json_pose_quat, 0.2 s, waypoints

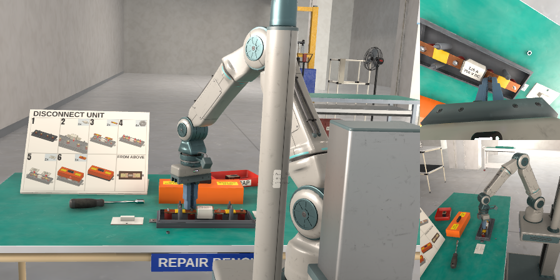R 445 255 900, 0 0 -100, -49 87 0, 9. Base. Camera -860 357 1339, 98 -11 -18, -11 -99 4
{"arm": {"position": [0.445, 0.255, 0.900], "rotation": [0.001, -0.251, 0.968, 0.001], "gripper": 0.009}, "base": [0.000, 0.000, 0.000]}

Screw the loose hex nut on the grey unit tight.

{"arm": {"position": [0.444, 0.255, 0.899], "rotation": [0.001, -0.263, 0.965, 0.001], "gripper": 0.024}}
